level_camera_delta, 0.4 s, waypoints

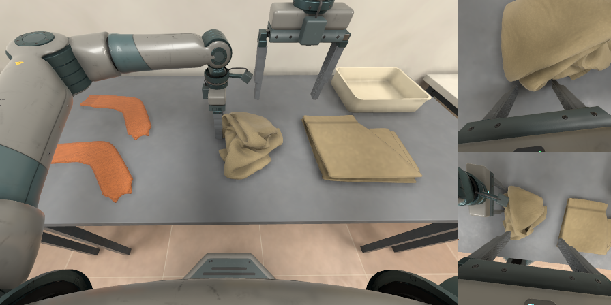R 137 256 374, 0 100 0, 100 0 0, 128. L -35 459 471, 0 100 0, 0 0 -100, 92. Base. Head 0 53. Camera 1287, 0 80 60, 100 0 0

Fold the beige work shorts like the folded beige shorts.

R500500500 L500520500500500500500 B500500500
